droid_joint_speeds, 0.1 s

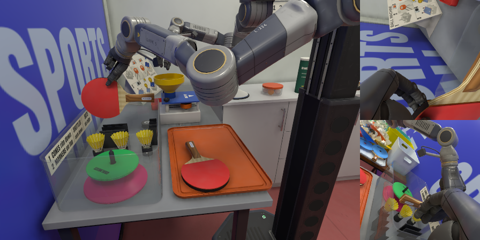R joints 86 65 -75 95 117 -77 -68, 432 -285 283, 21 31 -93, 30 88 36, 46, tips 15 16 124, 24 77 125, 6 77 125, -10 41 66, -22 39 60. L joints 4 65 -60 68 52 -52 -51, 637 -105 267, 65 -1 -76, 0 100 -1, 8, tips 15 -32 124, 23 -56 125, 6 -56 126, -10 -43 56, -22 -42 51. Torso joints 688. Base. Camera 450 653 435, -7 -91 -40, -100 9 -3

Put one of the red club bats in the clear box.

[0.02, -0.05, -0.04, -0.01, -0.03, 0.01, -0.05, 0.53, 0.000, 0.000, 0.000, 0.000, 0.000, 0.000, 0.000, 0.000, 0.000, 0.000, 0.000, 0.000, 0.000, 0.000, 0.000, 0.03, -0.08, -0.20, -0.10, 0.02, 0.25, 0.00, 1.00, 0.000, 0.000, 0.000, 0.000, 0.000, 0.000, 0.000, 0.000, 0.000, 0.000, 0.000, 0.000, 0.000, 0.000, 0.000, 0.023, 0.000, 0.000, 0.00]
